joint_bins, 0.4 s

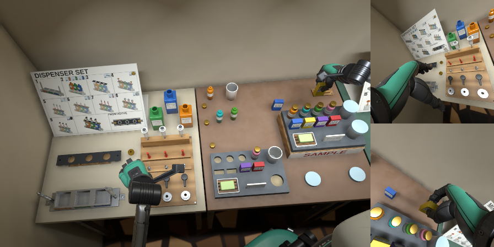R joints 103 84 -98 104 61 -67 56, 512 -464 180, -1 0 -100, 87 -50 -1, 13, tips 15 33 124, 24 61 125, 7 62 125, -10 43 56, -22 42 51. L joints 78 69 -60 109 65 -76 38, 538 295 242, 1 1 -100, -100 0 -1, 96, tips 15 12 123, 21 -106 124, 4 -106 125, -13 -107 122, -28 -104 102. Torso joints 270. Base. Camera 216 294 1056, 45 -23 -87, -53 -84 -6

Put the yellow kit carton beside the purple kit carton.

154 103 128 151 139 84 157 0 128 128 128 128 128 128 128 128 128 128 128 128 128 128 128 127 128 129 128 128 128 128 255 128 128 128 128 128 128 128 128 128 128 128 128 128 128 128 129 128 128 128
